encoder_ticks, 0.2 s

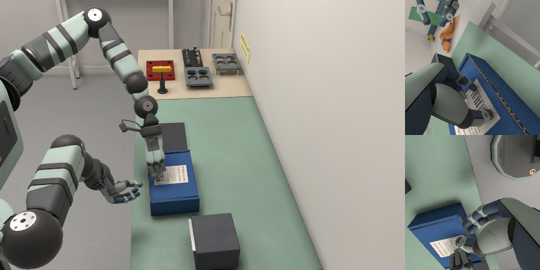R joints 97 29 89 129 66 22 159, 441 3 139, 77 54 -33, -38 -2 -93, 15, tips 13 25 105, 20 53 105, 6 53 105, -8 34 55. L joints 121 42 36 111 13 -11 -105, 476 141 67, 17 3 -98, -17 99 0, 23, tips 13 -14 104, 12 -63 105, 6 -36 62, -8 -34 55. Torso joints 798. Base. Camera 603 -710 878, 1 79 -61, 100 2 3
3152,2375,3056,3514,2800,2296,3859,15,13,25,105,20,53,105,6,53,105,-8,34,55,3419,2527,2454,3311,2199,1920,855,23,13,-14,104,12,-63,105,6,-36,62,-8,-34,55,798,0,0,2048

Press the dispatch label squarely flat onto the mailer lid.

3151,2377,3055,3510,2798,2294,3853,15,13,26,105,20,53,105,6,53,105,-8,33,55,3411,2525,2453,3304,2196,1919,852,21,12,-17,104,12,-65,105,6,-36,62,-8,-34,55,798,0,0,2048
